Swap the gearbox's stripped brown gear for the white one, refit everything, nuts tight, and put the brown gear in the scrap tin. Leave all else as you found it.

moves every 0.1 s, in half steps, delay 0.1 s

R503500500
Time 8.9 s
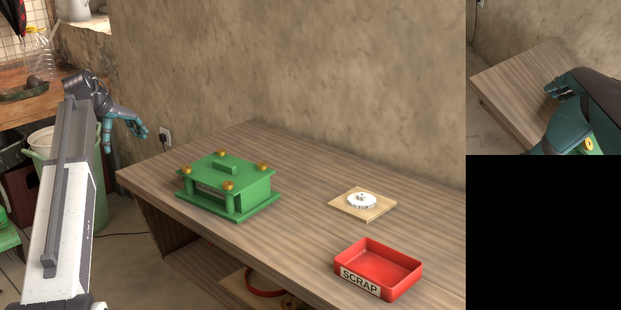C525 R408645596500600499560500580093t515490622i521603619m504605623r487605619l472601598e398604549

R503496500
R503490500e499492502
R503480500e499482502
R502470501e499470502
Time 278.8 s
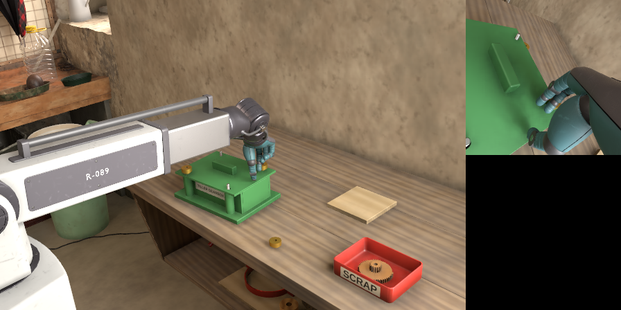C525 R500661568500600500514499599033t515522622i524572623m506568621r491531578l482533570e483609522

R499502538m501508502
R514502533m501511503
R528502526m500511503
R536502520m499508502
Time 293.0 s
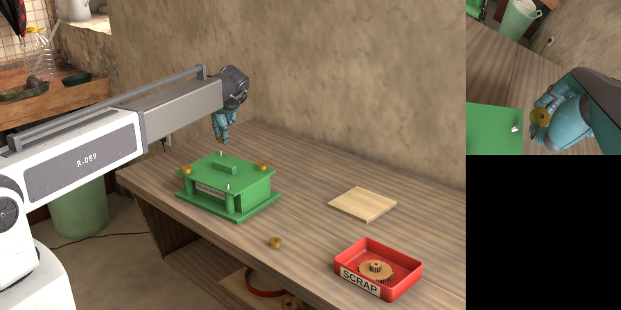C525 R478653609501600501462500592021t515529622i524565623m506564623r492528565l483531556e478602563

R501498490497490503500
hold
R501500498
R501500498
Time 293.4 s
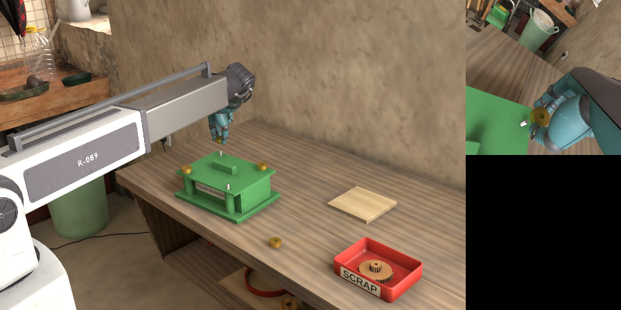C525 R477651605500600500450500587021t515529622i524565623m506564623r492528564l483531556e480600562

R501504498
R501508498502500501500
R501510498
R500512497502500501500
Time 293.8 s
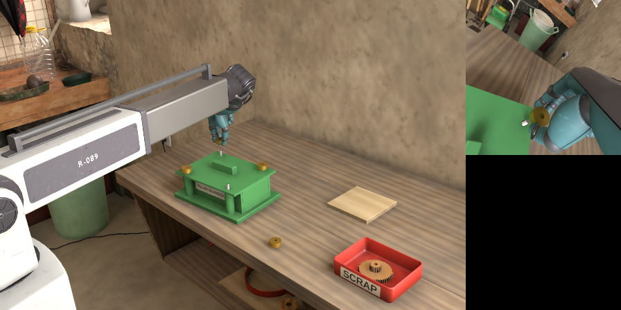C525 R477652605500600500450499587021t515529622i524565623m506564623r492528564l483531556e480601562

R500512497
R501510498502500501500
R500510500
R500510500502500501500
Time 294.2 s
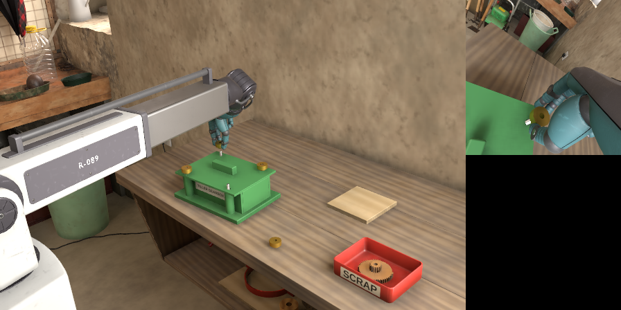C525 R477655605499600501450498587021t515529622i524565623m506564623r492528564l483531556e481604561

R501510498
R501508498
R501506498
R501506498
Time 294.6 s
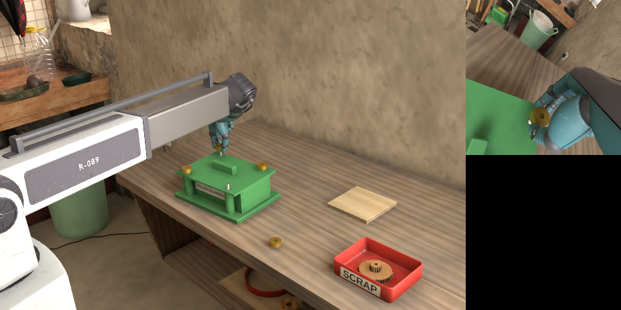C525 R476657605498600502450497587021t515529622i524565623m506564623r492528564l483531556e481606561

R501508498
R500510500
R501500498
R503498500
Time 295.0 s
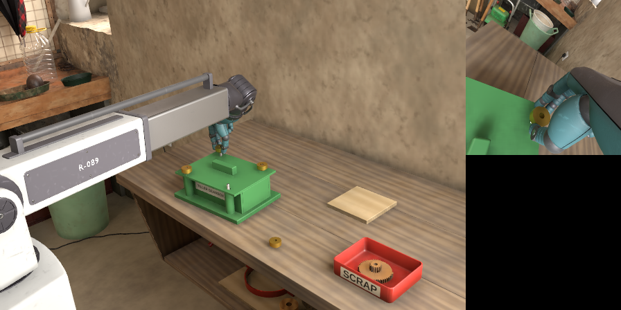C525 R476658604498600502450497587021t515529622i524565623m506564623r492528564l483531556e480607561

hold
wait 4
R502498501
hold
R502498501499500502500
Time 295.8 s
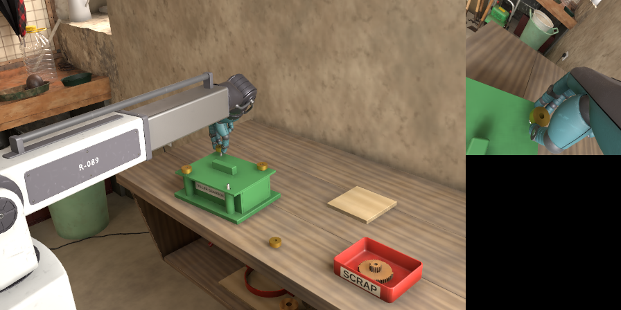C525 R476658605498600502450497587021t515529622i524565623m506564623r492528564l483531556e481607561

R502498501497500503500
R502500501497500503500
R502502501
R500504500
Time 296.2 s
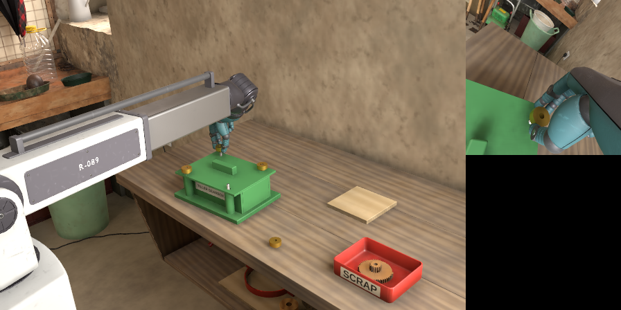C525 R476658605497600500450498587021t515529622i524565623m506564623r492528564l483531556e481607562

R500504500
R501506498
R501510498m500490496
R501510498
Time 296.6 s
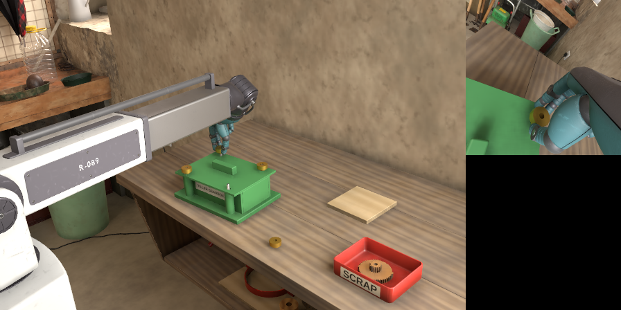C525 R476659605497600500450498587021t515529622i524565623m506564623r492528564l483531556e481608562

R502506501
hold
hold
R500500500498516496500
R500500500498538493500
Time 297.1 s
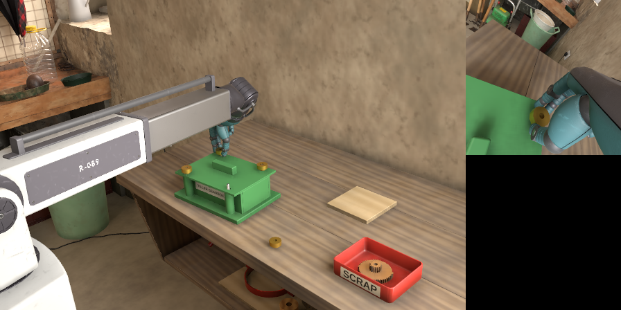C525 R476661605497600500450498587021t515529622i524565623m506564623r492528564l483531556e481609562

R500500500500564494500
R501500498501588498500
R501500498500598500500
R501500498500602500500
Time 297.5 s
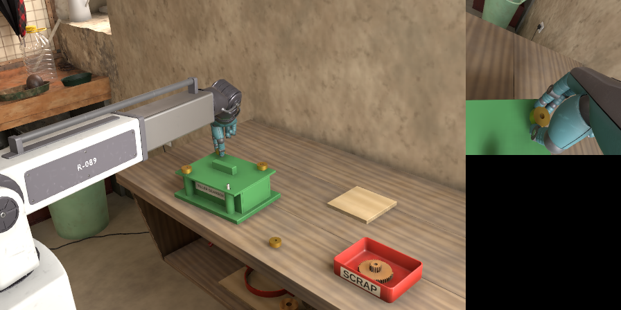C525 R476661605500600500494500600021t514529622i524565623m506565623r492528564l483531556e469608556

R501502498500602500500
R501500498501594498500
R501500498500560497500
Rt505522492i498486496m500488496
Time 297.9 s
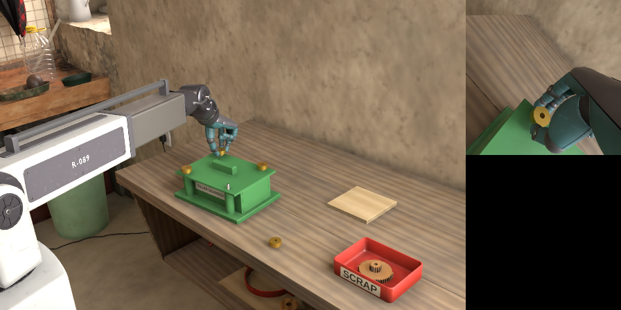C525 R476661605499600500563500577021t513529622i524565623m506565623r492528564l483531556e451608558

hold
R504500498500500500500
hold
R501500498t503517495i498490498m499491497
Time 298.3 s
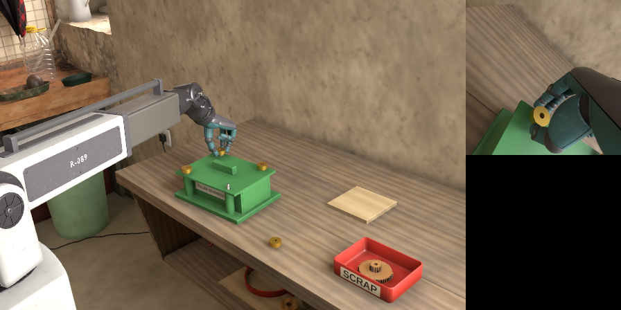C525 R476661605500600500570500572021t514529622i524564623m507565623r492528564l483531556e449608560

Rt501506498i499497499m500497499r500500499
R500502497t499500500i500501500m500501500r500499500
R504502483t500499500r499500500
R509502468m500501500r500500499
R508502462t500498500i499498500r500501500
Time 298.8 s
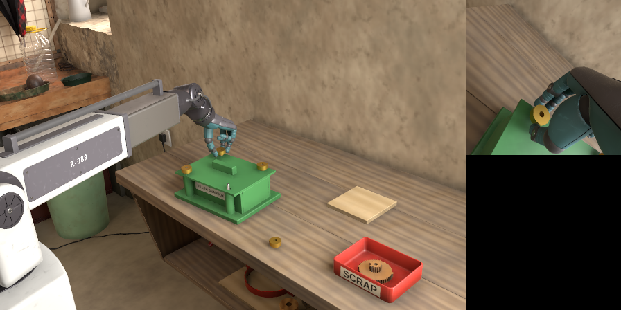C525 R477661604500600500570499572025t514528622i525569623m507567624r492528565l483531557e449609558

R504500464t500496500i498495499m500503500
R493500465t500493500i497495499m500506500r500500503l500500504
R479500472t500495500i498493498r500500503l500500505
R469500484i499492498m500504499r499502509l500501510
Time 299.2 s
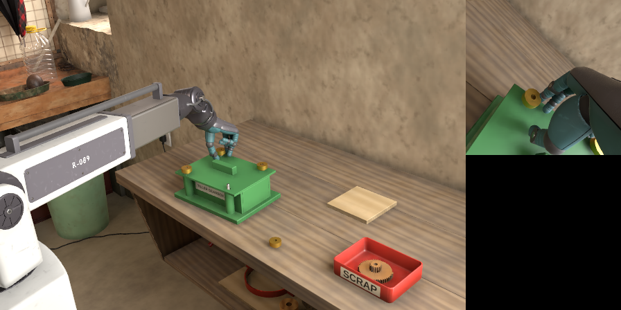C525 R477661597500600501570499571034t514525622i524578624m507570624r492529566l483531557e450609551

R464500499t501499500i500492498r499502507l500500505
R464500512i501494499r499501505l500500503
R470500520i501499500r500501503l500500505
R476500522i501502501r500501503
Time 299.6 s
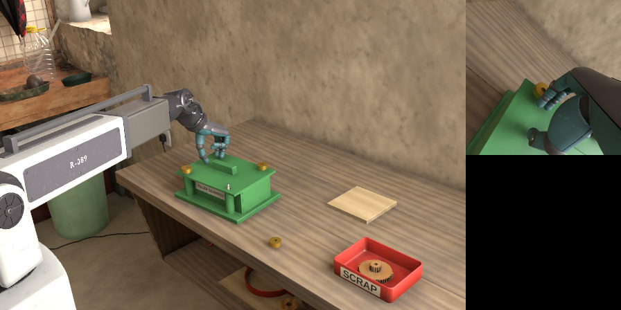C525 R471661595500600500570499571034t515522622i522569621m507573623r492530574l483531565e443609550

R478500523i501503501m500501501r500501503
R485502530i501504501m500504501l500501502
R499502536m500505502l500501502
R513502534
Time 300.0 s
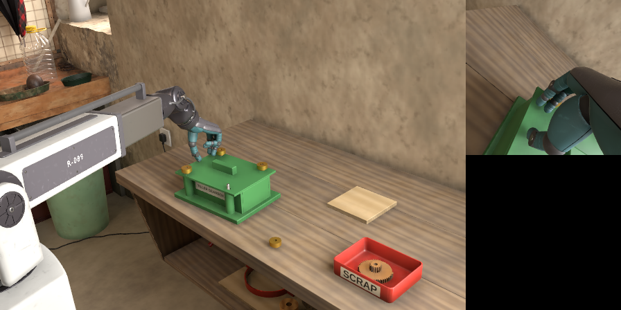C525 R466661600501600500570499571033t515522622i524571622m506569622r491531578l482531569e440608555

R527502530m501508502
R534502516m501509502
R537502500m500509502
R536500486
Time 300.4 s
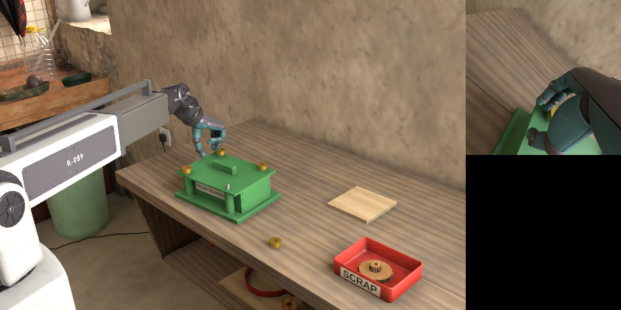C525 R469661606500600500570500572036t515522622i524573623m507573623r491531578l482532570e443609561

R532500477
R525498477m499498499
R523500475m500495499
R520500470i499497500m500495499
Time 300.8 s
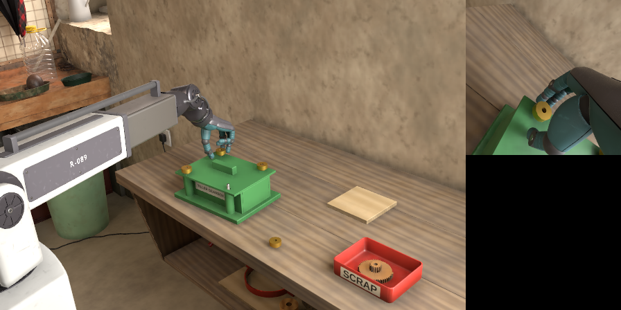C525 R475661603500600500570500572040t515522622i525576623m506578624r491531578l482532570e448609557

R509500468i498495500
R495500469i498493500
R484500473i498491500
R472500484i499489499
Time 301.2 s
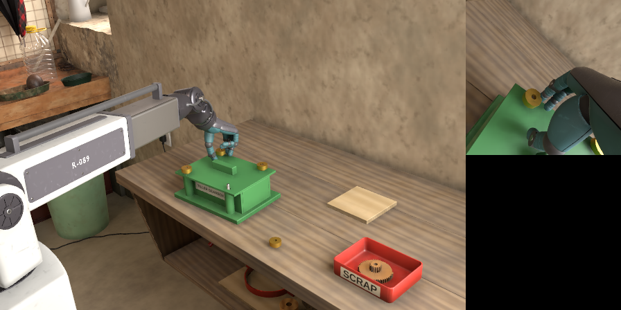C525 R477661597500600500570499572040t515522622i524580623m506574623r491531578l482532570e449609552

R466500497i500489499
R464500512
R470500520
R475500521i501503500
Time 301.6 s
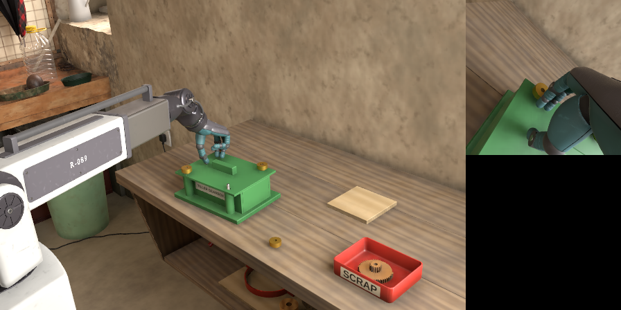C525 R470661595500600500570499571034t515522622i522568622m506573623r491531578l482532570e443609550

R478500523i501505501
R485502530
R497502534i501503500m501504501
R513502534m501506501
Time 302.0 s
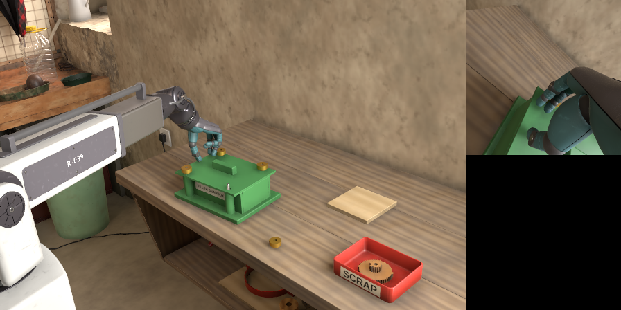C525 R466661600501600500570499571034t515522622i523572623m506569622r491531578l482532570e440609555

R527502530i500501500m501508502
R534500516
R537500503m500508502
R542500494m499505501
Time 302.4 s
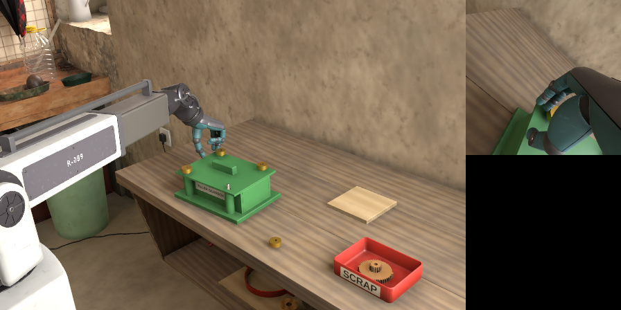C525 R469661606500600500570500572036t515522622i524573623m507573623r491531578l482532570e443609561

R542498491
R525498495m499498499
Rm500496499
hold
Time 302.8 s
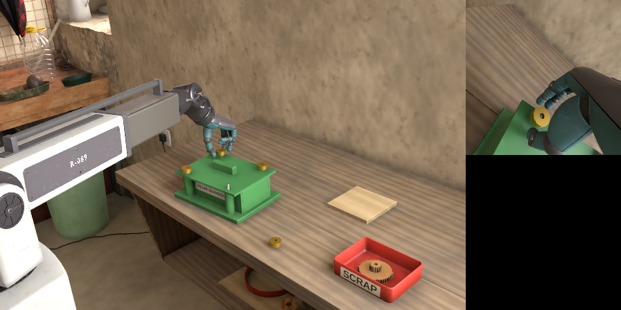C525 R476661605500600500570500572039t515522622i524573623m506578624r491531578l482532570e449609560

hold
R504500483
R507500467m500499500
R508500462
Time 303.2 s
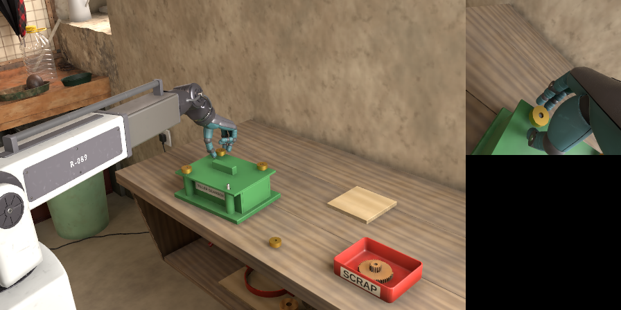C525 R477661604500600500570500572037t515522622i524573623m507574623r491531578l482532570e450609558

R506500465
R495500469i499494499
R482500475i499492499
R470500485i500490499
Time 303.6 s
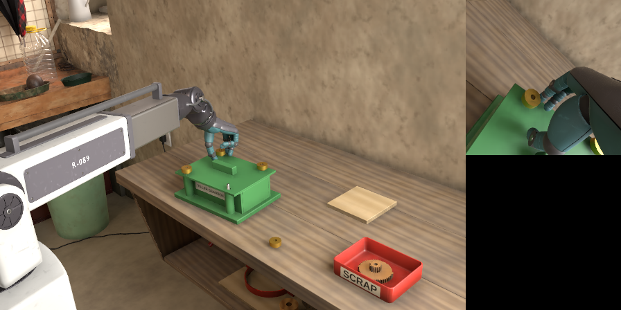C525 R477661597500600501570499571040t515522622i524579623m506573623r491531578l482532570e449608551

R464500499i501491499
R464500512i501493500
R469502521i502499500
R475502521i501502501
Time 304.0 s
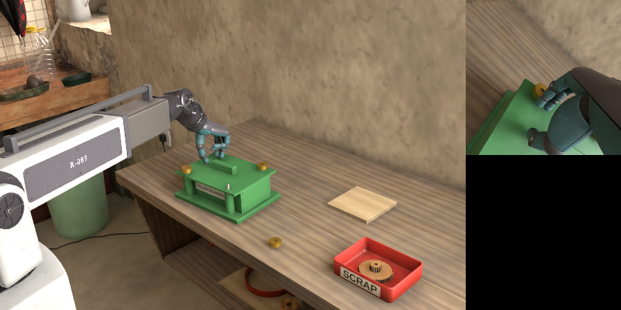C525 R471661595500600500570499571034t515522622i523569622m506573623r491531578l482532570e443608550

R478500523i501504500
R485500530
R497502534i500503500m501504501
R513502534m500505501
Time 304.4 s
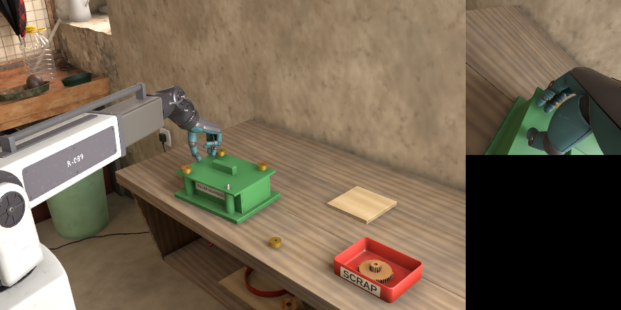C525 R466661600501600500570499571034t515522622i524572623m506570622r491531578l482532570e440608555

R526500528m500506501
R535500514m500507501
R536500501m500507501
R541500492m499505501
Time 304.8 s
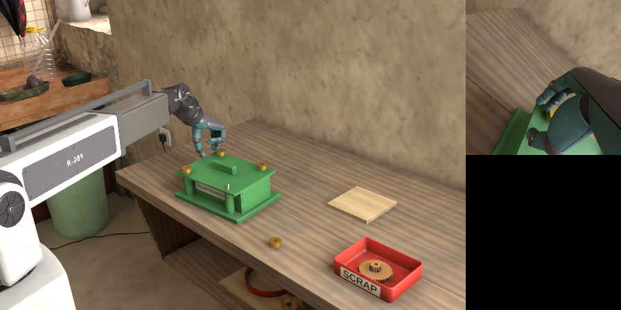C525 R468661606500600500570500572036t515522622i524573623m507571622r491531578l482532570e443609561

R542500491500494500500
R525500495500460500500m499498500
R510500498500422500500m500496499
R503500497500404500500
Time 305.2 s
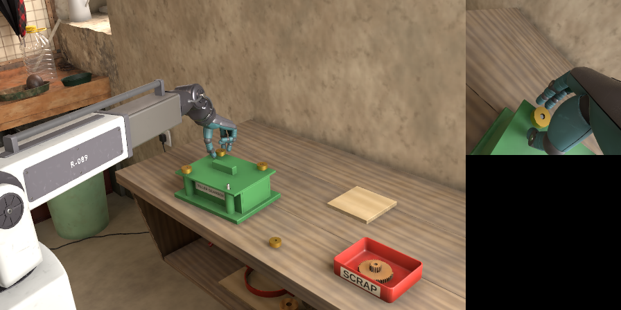C525 R476661605500600500560500580039t515522622i524573623m506577623r491531578l482532570e452609558

R503500497500402500500
R503498500502402501500m500499500
R503498500502402501500
R503500500502402501500
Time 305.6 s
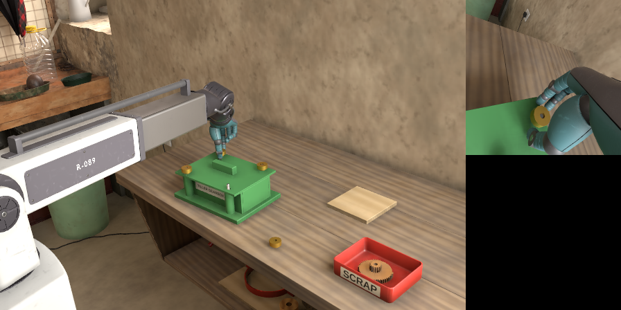C525 R476661605501600499491501600037t515522622i524573623m506573622r491531578l482532570e469609557

R503500500499400502500
R503498500499398502500
R502498501499408502500
R502500501499442502500
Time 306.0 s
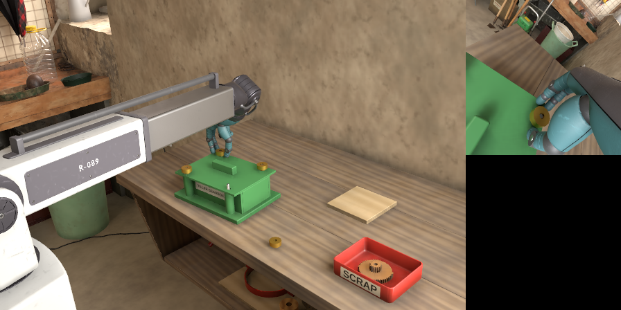C525 R476661605501600500433501574037t515522622i524573623m506573623r491531578l482532570e485609568

R501500498
R500500497499496502500
hold
hold
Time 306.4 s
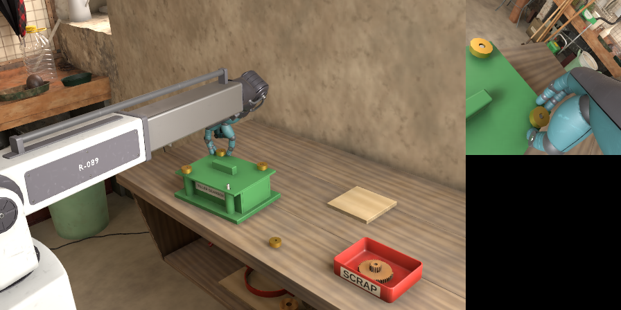C525 R476661605500600500411500546037t515522622i524573623m506573623r491531578l482532570e489609574

R500500500499502502500t500501500i500499500m500499500
Rt500505500i500496500m500496500
R503502500500502500500m500496500
R503502500500504500500i500496500m500496500
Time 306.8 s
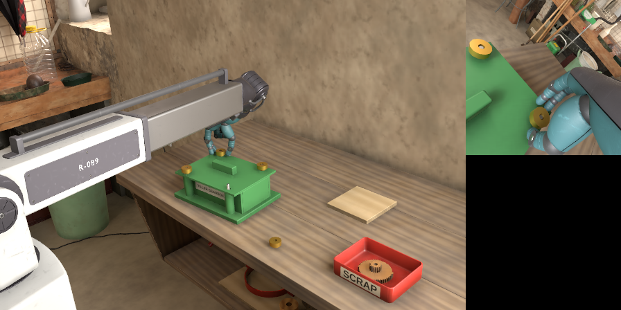C525 R476661605500600500411500546035t515523622i524572623m506572623r491531578l482532570e489609575

R501500498500506500500t500504500i500496500m500496500
R501500498500510500500t500504500i500496500m500496500
R500500500500520500500i500496500m500496500
R500500500500536500500t500499500i500496500m500501500
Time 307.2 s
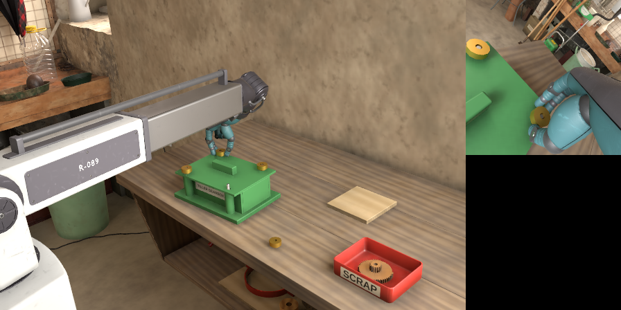C525 R476662605500600500414500551025t515527622i524567623m506567623r491531578l482532570e489609573

R501500498500564500500i500496500m500501500
R501500498500588500500t501508498i499498500m500495499
R501500498501600498500t503522492i498490497m500488496r500499496l501500498
R503500500501600498500t504534485i497484495m499481493l501499496
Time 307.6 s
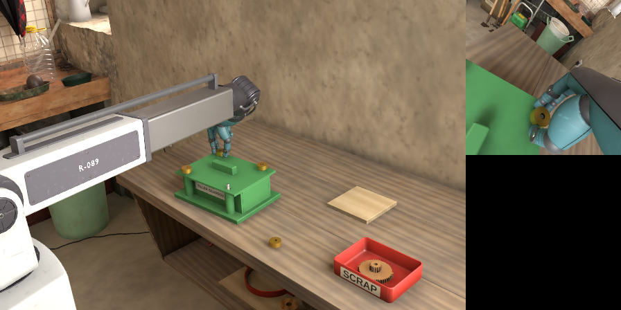C525 R476662605500600499445501584024t515527622i525565623m506568623r491531578l482532570e481609564

R503500500501598498500t505535483i497481494m499480491r500499496l502499496
R503500500501598498500r500499496l502499496
R501500498501600498500r500499496l502500496
R500500500501600498500r500499496l501499496
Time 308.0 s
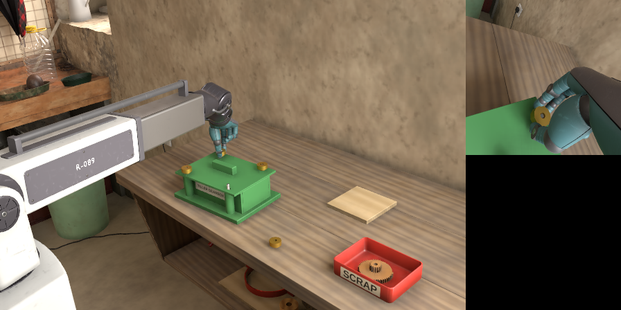C525 R476662605500600499518501598020t515530621i525564623m506566623r492530574l483531565e463609556

R502500501500600500500i496481494m499480491r500499496l501499496
R502500501500598500500r500499496l500500497
R503500500498580499500
R501500498498560499500r500499496l500501498
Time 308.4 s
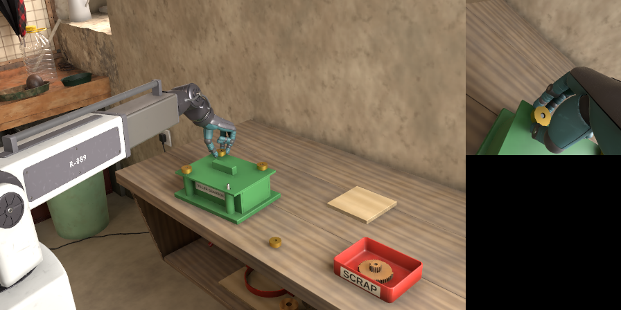C525 R476662605499600500574500567019t514530621i525563623m506566623r492529571l484530561e447609562

R503500497500552500500
R503500497499550502500t509533484r500500496l500501498
R504500495499550502500
R504500495499548502500t513533483r500500497
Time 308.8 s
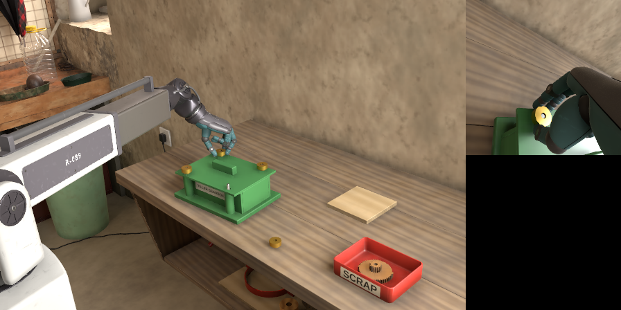C525 R476662606501600501597499522019t509531621i526562623m506567623r492528567l483531558e441609572

R502500494499538502500
R501500496499526502500t516534483r500500497
R503500497497520503500
R503500497497518503500
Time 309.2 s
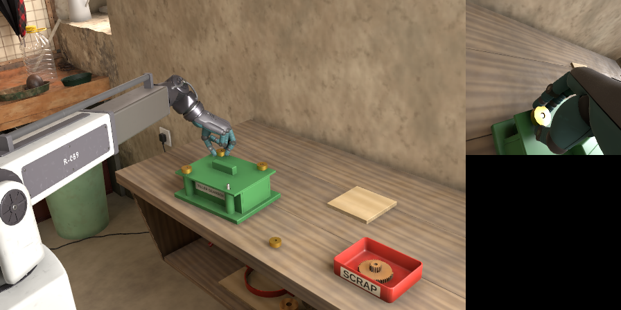C525 R476662605501600501600499496018t508531621i526562623m506566623r492528565l483531557e440609579

R501500496499518502500t517534482m499479490
R501500496499518502500t518534482i494482493
R501500496499520502500
R501500498500520503500t519535482
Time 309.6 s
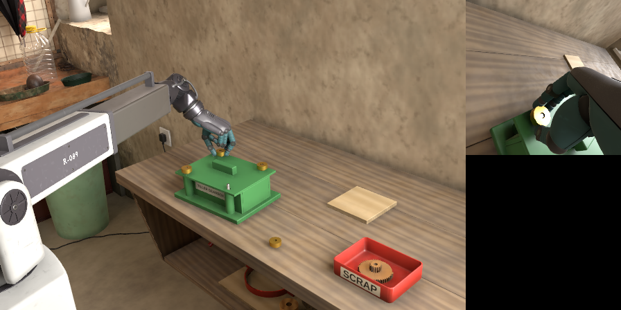C525 R476662605501600500599499483019t508531621i526562623m508566623r492528564l483531556e440609582

R501500498500518503500
R501500498500496500500t521536481i497481494
hold
Rt512535481i498482494
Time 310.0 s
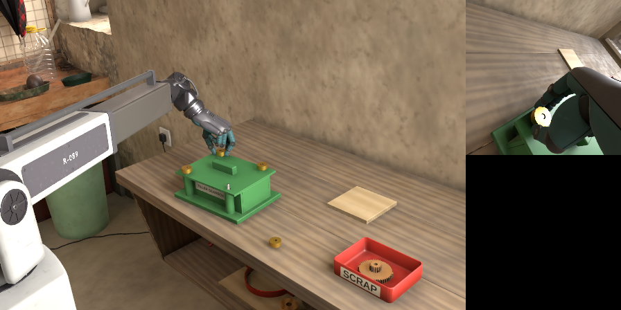C525 R477662606501600501597499477019t516530622i523563622m508566623r492528564l483531556e441609584

Rt506534482
hold
R500498497499498502500t504525489i498487496m498485494
R498498496499484502500t501508498i499497499m499496499r500500499
R498498496499472504500t500499500i500501500m500501500r500500501l500500501
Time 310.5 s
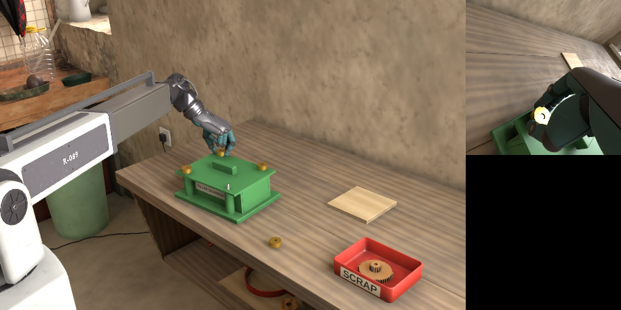C525 R477662605501600500598499482019t521530622i524563622m507566623r492528564l483531556e440610583

R500498497499470504500r499500500l500500499
R500500497499474502500t498499500i499500500m501501500r500500499l501500500
R500500497500486500500t499499500m501501500r500500499l501500500
R500494500t499496500i499502500m500503500l500500501
